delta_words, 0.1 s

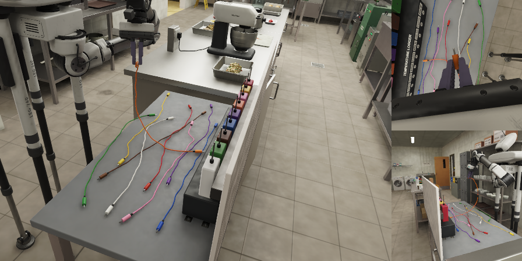R -169 348 937, 5 91 -40, -99 0 -12, 10. Base. Camera 717, 5 55 84, 100 -9 0

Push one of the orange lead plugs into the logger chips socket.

R right 29 down 36 away 30 ccw 9 close 10 B500500500
